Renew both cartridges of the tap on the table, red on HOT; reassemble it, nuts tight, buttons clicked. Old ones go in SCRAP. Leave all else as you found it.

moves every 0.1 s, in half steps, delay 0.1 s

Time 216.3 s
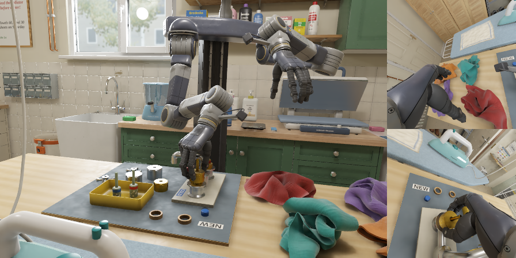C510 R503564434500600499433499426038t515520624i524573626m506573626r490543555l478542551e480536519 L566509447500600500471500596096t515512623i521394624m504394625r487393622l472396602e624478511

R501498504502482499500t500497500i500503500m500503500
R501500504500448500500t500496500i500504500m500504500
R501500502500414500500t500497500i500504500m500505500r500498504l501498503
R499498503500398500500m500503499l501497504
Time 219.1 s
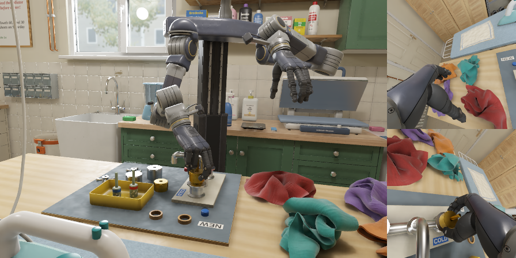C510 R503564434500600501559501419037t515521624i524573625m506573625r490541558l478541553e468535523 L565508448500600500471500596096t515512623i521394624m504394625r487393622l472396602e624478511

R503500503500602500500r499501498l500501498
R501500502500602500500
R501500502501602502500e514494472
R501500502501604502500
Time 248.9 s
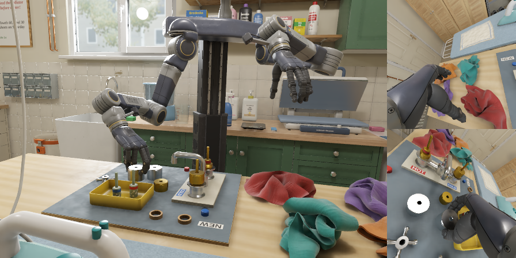C510 R456567453500600500584500446046t515516624i524577625m506576625r490540561l479539555e456534534 L565509448500600500471500596096t515512623i521394624m504394625r487393622l472396602e624478511

R582436468
R584440467r500501497l500501498
R586442468
R588446468
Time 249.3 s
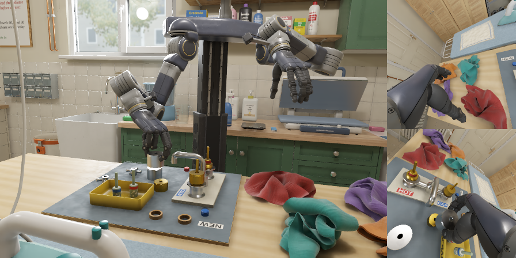C510 R473553446500600500584500447046t515516624i524577625m506576625r490541558l479539553e455532527 L565509447500600500471500596096t515512623i521394624m504394625r487393622l472396602e624478511

R588448466r500501499l500501499
R588454466
R585462469
R566480477r499501499l500501499e506480458
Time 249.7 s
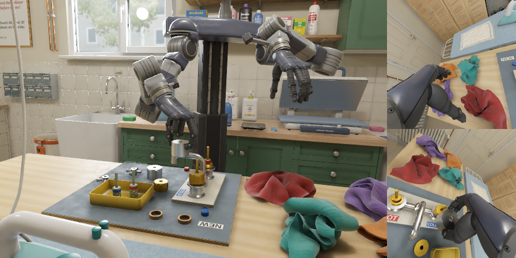C510 R493543438499600500585500447046t515516624i524577625m506576625r490542557l478541552e455527515 L565509448500600500471500596096t515512623i521394624m504394625r487393622l472396602e624478511

R544496486
R520502496
R504500501
hold
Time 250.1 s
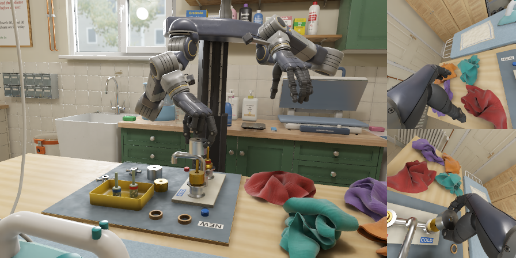C510 R503541434499600500585500447046t515516624i524577625m506576625r489543556l478542551e456525509 L566509447500600500471500596096t515512623i521394624m504394625r487393622l472396602e624478511

hold
R501516502
R501536502
R501544502
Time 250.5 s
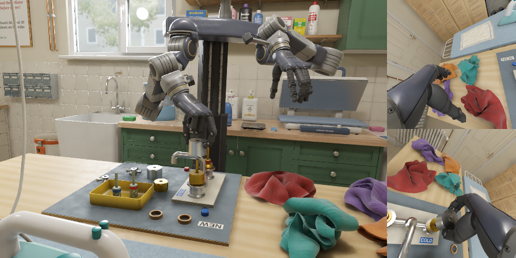C510 R503542434500600500584500446046t515516624i524577625m506576625r489543556l478542551e457525510 L565508448500600500471500596096t515512623i521394624m504394625r487393622l472396602e624478511

R499544503
R499540503
R501532504
R501522502
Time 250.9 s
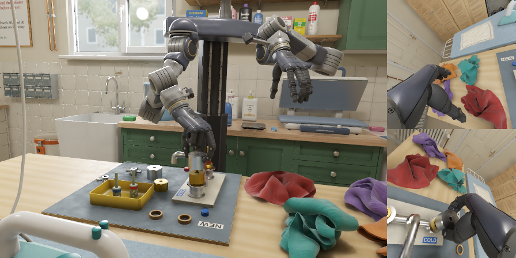C510 R503552433500600500584500446046t515516624i524577625m506576625r489543556l478542551e459528514 L565509448500600500471500596096t515512623i521394624m504394625r487393622l472396602e624478511

R501514502
hold
hold
hold
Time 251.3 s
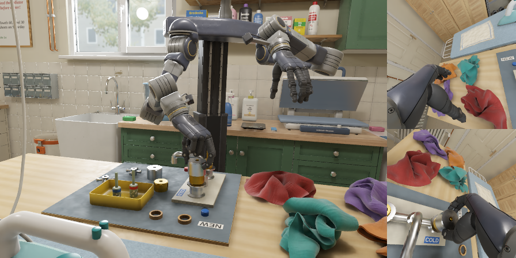C510 R503556433500600500584500446046t515516624i524577625m506576625r489543556l478542551e460529515 L565509448500600500471500596096t515512623i521394624m504394625r487393622l472396602e624478511

R501516504
R501534502
R501536502
R503524501
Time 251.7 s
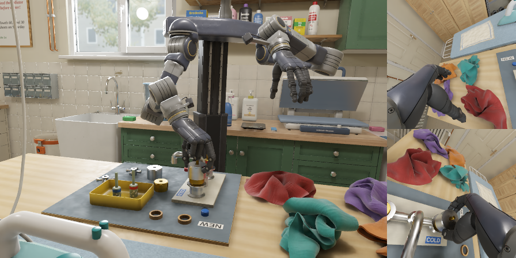C510 R503558433500600500584500446046t515516624i524577625m506576625r489543556l478542551e460530516 L565509448500600500471500596096t515512623i521394624m504394625r487393622l472396602e624478511

R501512504
R501502504
hold
hold
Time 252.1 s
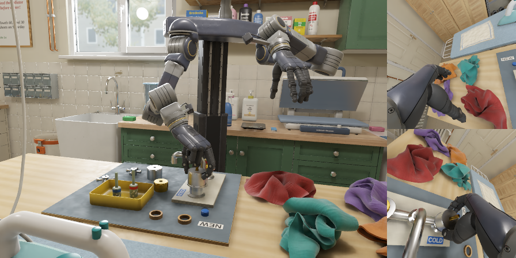C510 R503563433500600500584500446045t515516624i524577625m506576625r489543556l478542551e461531517 L565509448500600500471500596096t515512623i521394624m504394625r487393622l472396602e624478511

R501502502t500511499i499494500m500495499
Rt500504500i500498500m500498500
R501500502t500499500i500501500m500501500
R501496502t500498500i500502500m500502500
R501472502t500497500i500503500m500504500
R497444505t501500500i500501500m500501500
R483426514t500498500i500502500m500503500e476482484
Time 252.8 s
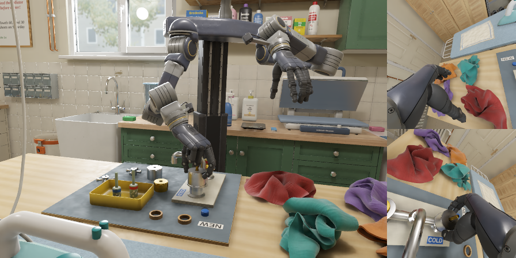C510 R503561433500600500584500446051t515513624i524579625m506579625r489543556l478542551e461531516 L565509447500600500471500596096t515512623i521394624m504394625r487393622l472396602e624478511

R465426522i500502500m500503500r500498503l500499501
R441456533r500498506l501498505
R424494545r500499504l501499504
R420532546r500500503l500500504
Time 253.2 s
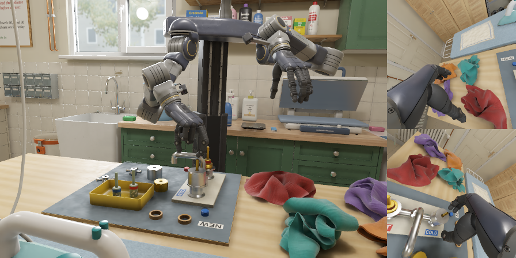C510 R495548437500600499584500446055t515511624i524581625m506582625r490541559l478540553e456529517 L566509448500600500471500596096t515512623i521394624m504394625r487393622l472396602e624478511

R427558542r500500502l500499504
R442574535
R456580527r500500502l501499503
R476568516r500500502
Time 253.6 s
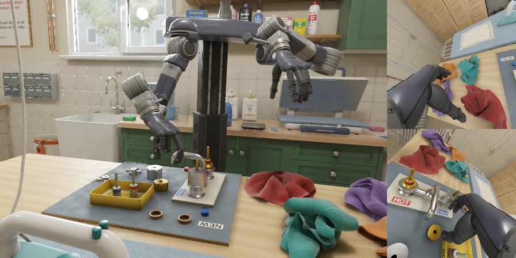C510 R479559446500600499584499446056t515511624i524582625m506582625r490541563l478539558e458534529 L565508448500600500471500596096t515512623i521394624m504394625r487393622l472396602e624478511

R490548507r500500502
R497524503r500500502
hold
hold
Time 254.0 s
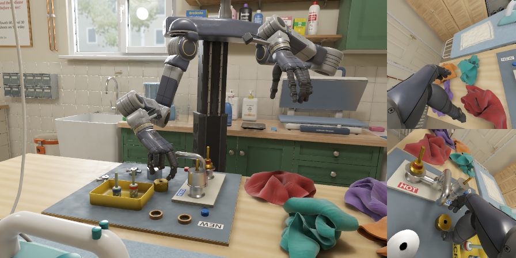C510 R475570448500600500585500447056t515511624i524582625m506582625r490541565l479539560e461536533 L565509447500600500471500596096t515512623i521394624m504394625r487393622l472396602e624478511

hold
R501516502
R501534502t500504500i499496500m500496500
R501534502t500505500i499495500m500495500
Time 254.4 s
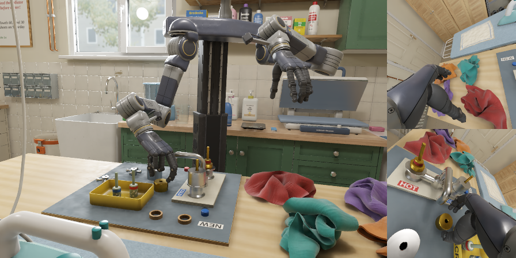C510 R475573448500600500584500446055t515511624i524581625m506582625r490541566l479539560e462536533 L565509448500600500471500596096t515512623i521394624m504394625r487393622l472396602e624478511

R501522502500498500500t500505500i500495500m500495500
R501512502t500504500i500495500m500495500
R501504502500500500500t500504500i500495500m500495500
Rt500504500i500495500m500495500
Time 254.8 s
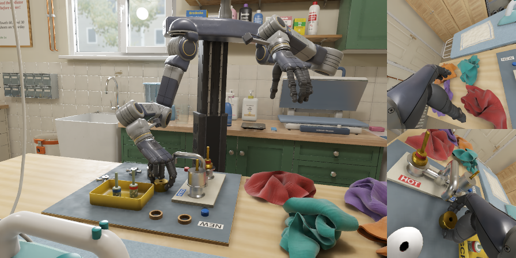C510 R475578448500600500585500447043t515517624i524575625m506575625r490541566l479539560e463536534 L565509447500600500471500596096t515512623i521394624m504394625r487393622l472396602e624478511

Rt500504500i500498500m500495500
Rt500501500m500499500
Rt500507499i500497499m500497499r500500499l500500499
R501496504t501514498i499494499m500494498r500500497l501500497
R501478504t501518496i499492498m500492497
R503454503500498500500r500500497l501501497e482492491
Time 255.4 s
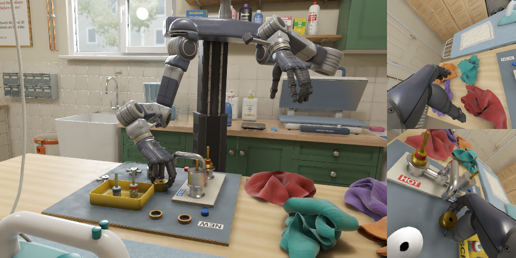C510 R475578448500600500585500447038t515519624i524572625m506572625r490540565l479539558e463536534 L565509448500600500471500596096t515512623i521394624m504394625r487393622l472396602e624478511

R505428503500492500500t501517496i499490498m500490497r500500497l501500497
R508408506500488500500l500500498
R514398510500488500500r500501497l500500498
R519400515500488500500
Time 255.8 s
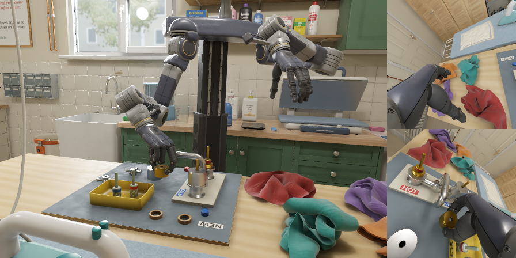C510 R476563448500600500587500451036t515520624i524572625m506572625r490540561l479539555e458534531 L565509448500600500471500596096t515512623i521394624m504394625r487393622l472396602e624478511

R527402519500488500500t501518496r500501497l500501498
R534404523500488500500e473476467
R545412528500488500500
R552418532502488499500r500501498l500501499
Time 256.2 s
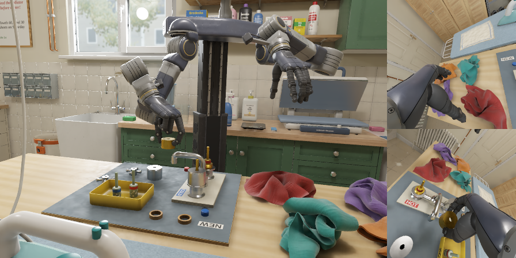C510 R482542452500600500591500459036t515520624i524572625m506571625r490541558l478540553e453530524 L565509447500600500471500596096t515512623i521394624m504394625r487393622l472396602e624478511

R562428537502488499500e483478468
R570440543500488500500e469472476
R579460550500488500500e474476483
R582482552499488498500e498494488
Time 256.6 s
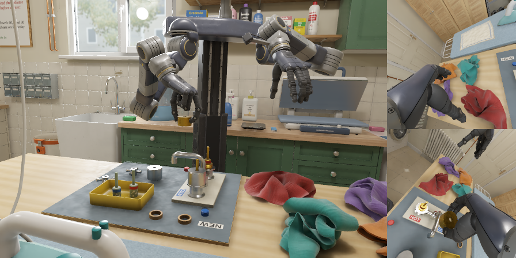C510 R495526459499600500595501468036t515520624i524572625m506571625r490542556l478541552e448525518 L565509447500600500471500596096t515512623i521394624m504394625r487393622l472396602e624478511

R574512548499488498500
R561536539502488499500
R539542523502492499500
R518536511499494498500
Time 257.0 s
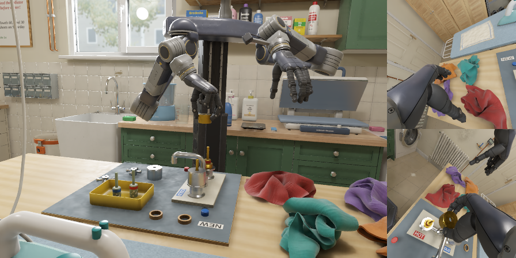C510 R510528469499600500597501477036t515520624i524572625m506571625r490542556l478541552e451527518 L565509448500600500471500596096t515512623i521394624m504394625r487393622l472396602e624478511

R504520505
hold
hold
hold
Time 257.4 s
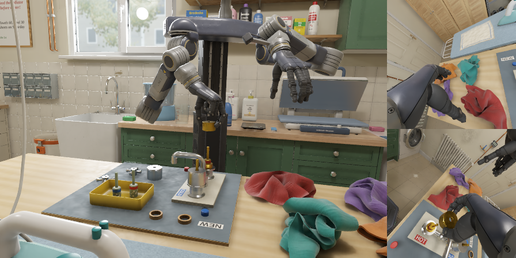C510 R513533470500600500598500479036t515520624i524572625m506571625r490542556l478541552e454530522 L565509448500600500471500596096t515512623i521394624m504394625r487393622l472396602e624478511

R501524502
R501552502
R501564502
R501566502e523520541
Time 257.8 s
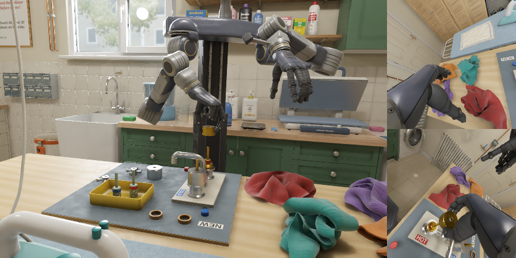C510 R513537470500600500598500479036t515520624i524572625m506571625r490542556l478541552e456532526 L565509447500600500471500596096t515512623i521394624m504394625r487393622l472396602e624478511

R501560502e520516538
R501550502
R501534502
R501520502
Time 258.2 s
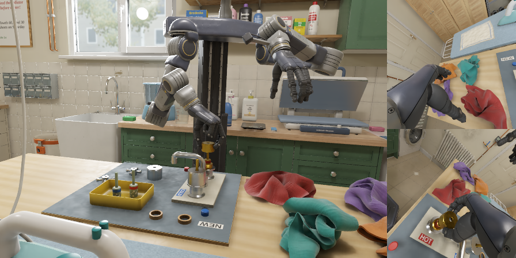C510 R513553470500600500598500479036t515520624i524572625m506571625r490542556l478541552e462536535 L565508448500600500471500596096t515512623i521394624m504394625r487393622l472396602e624478511

R499508504
hold
hold
hold
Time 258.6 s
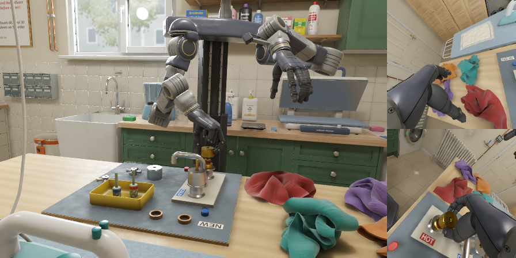C510 R512555470500600500598500479036t515520624i524572625m506571625r490542556l478541552e463537537 L566509448500600500471500596096t515512623i521394624m504394625r487393622l472396602e624478511

R501518502
R501538502
R501540504
R501528504
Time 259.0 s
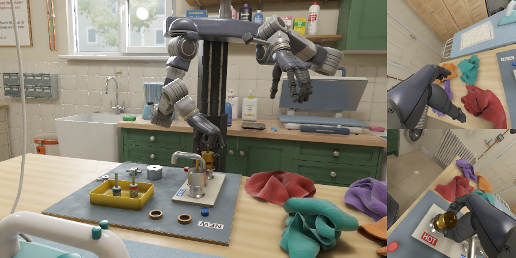C510 R513561470500600500598500479036t515520624i524572625m506571625r490542556l478541552e466538539 L565509448500600500471500596096t515512623i521394624m504394625r487393622l472396602e624478511

R499514504t502518496r500501500l500501499
hold
hold
R499502503501530502500
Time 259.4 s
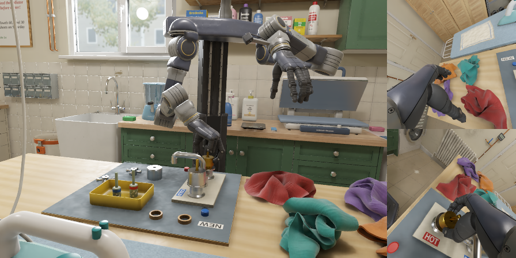C510 R513564470500600500598500479036t515520624i524572625m506572625r490543556l478542551e468539541 L566509448500600500471500596096t515512623i521394624m504394625r487393622l472396602e624478511

R499500503500562500500
R501498502498576501500e666504573
R501500502500582500500e658484569
R501500502500584500500
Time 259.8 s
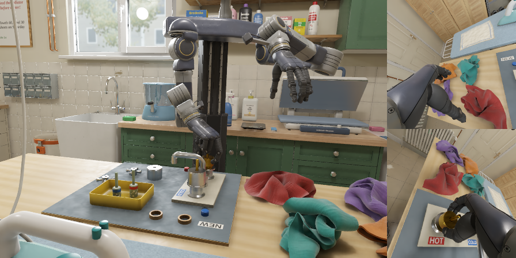C510 R512564470500600500579499439036t515520624i524572625m506571625r490543556l478542551e491541552 L566508448500600500471500596096t515512623i521394624m504394625r487393622l472396602e624478511

R499500503501588502500
R499502503501590502500e616436562
R499502504501592502500
R499502504498578501500t502511498i499495499m500495499
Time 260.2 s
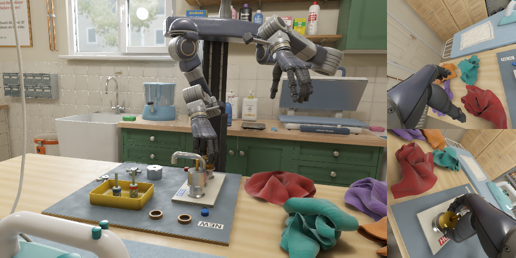C510 R512564470500600501525500403036t515520624i524572625m506572625r490543556l478542551e518531566 L566508448500600500471500596096t515512623i521394624m504394625r487393622l472396602e624478511

R501500502498540501500t500502500i500499500m500499500
R501500502500506500500t500498500i500501500m500501500
R499502503500492500500t500497500i500502500m500502500
R499502503501474502500t501496500i500503500m500503500e472526490
